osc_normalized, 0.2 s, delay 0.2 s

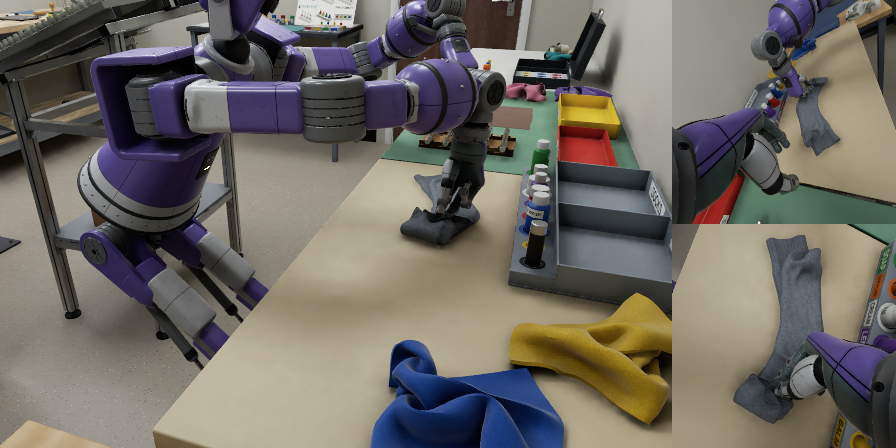R 549 -44 33, -21 -69 -70, 20 67 -72, 0, tips 14 39 126, 22 49 125, 8 51 125, -10 43 55. L 505 278 152, 0 0 -100, -57 82 0, 42, tips 15 -18 124, 24 -75 125, 6 -76 125, -10 -40 66. Base. Camera 665 -950 455, -30 84 -45, 94 33 0

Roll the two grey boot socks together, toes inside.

[0.004, 0.010, 0.002, 0.029, -0.014, 0.000, 0.71, -0.017, -0.189, 0.044, 0.014, 0.118, 0.019, 0.006, 0.115, 0.025, 0.000, -0.015, 0.033, 0.000, 0.000, 0.000, 0.000, 0.000, 0.000, 0.12, 0.000, 0.000, 0.000, 0.000, 0.000, 0.000, 0.000, 0.000, 0.000, 0.000, 0.000, 0.000, 0.000, 0.000, 0.000]
